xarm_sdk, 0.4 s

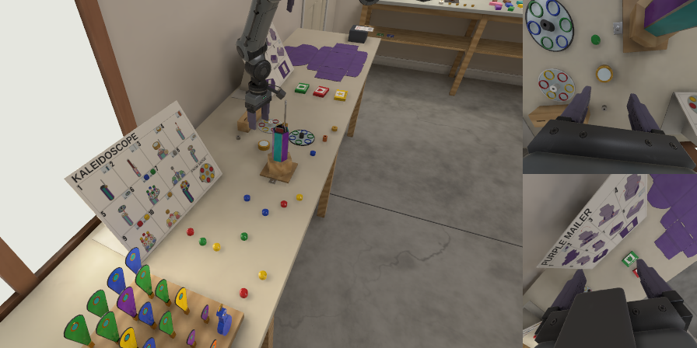R 479 -205 371, 16 -10 -98, -56 -83 -1, 94. L 366 311 127, 0 0 -100, 26 97 0, 66. Base. Camera -36 1244 778, 29 -68 -67, -92 -38 -1
right.set_servo_cartesian([478.9, -204.6, 371.5, -179.5, -10.6, -34.2])
right.set_gripper_position(850)
left.set_servo_cartesian([365.7, 310.5, 127.3, -179.7, -0.1, 165.0])
left.set_gripper_position(594)
base.move(0.0, 0.0, 0.0)

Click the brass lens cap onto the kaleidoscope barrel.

right.set_servo_cartesian([478.7, -204.3, 371.5, -179.4, -10.6, -34.2])
left.set_servo_cartesian([351.0, 296.1, 53.2, -180.1, 0.0, 151.0])
base.move(0.1, 0.0, 0.0)
